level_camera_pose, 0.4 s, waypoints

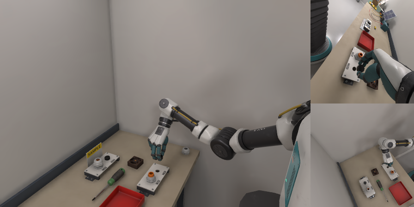R 27 593 840, 0 100 -1, -55 -1 -84, 21, tips 15 29 124, 24 64 125, 6 65 125, -10 43 56, -22 42 51. Base. Camera 693, 0 37 93, 100 -1 0
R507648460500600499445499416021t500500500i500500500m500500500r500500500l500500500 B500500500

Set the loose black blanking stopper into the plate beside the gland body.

R504650457500600499459500409006t501509497i499495499m500497499l501499501
